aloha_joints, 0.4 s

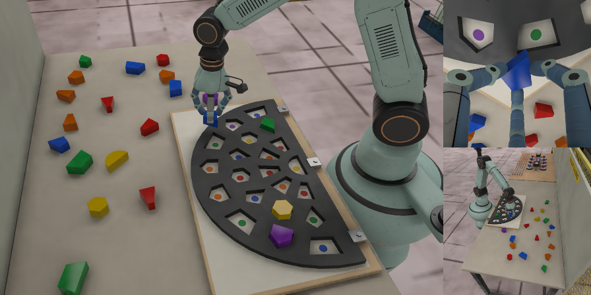R joints 30 16 109 5 50 -48, 392 -222 90, 1 1 -100, 97 26 2, 33, tips 0 -22 147, 22 12 146, -22 13 146. Torso joints 308. Base. Camera 576 585 742, -19 -70 -69, -97 24 2
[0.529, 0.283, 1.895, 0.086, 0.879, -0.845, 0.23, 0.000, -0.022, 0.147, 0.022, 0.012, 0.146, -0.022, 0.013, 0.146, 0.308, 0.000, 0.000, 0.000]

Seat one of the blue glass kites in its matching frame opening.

[0.393, 0.137, 2.129, 0.102, 0.808, -1.283, 0.13, 0.000, -0.013, 0.143, 0.012, 0.007, 0.142, -0.013, 0.005, 0.142, 0.308, 0.000, 0.000, 0.000]
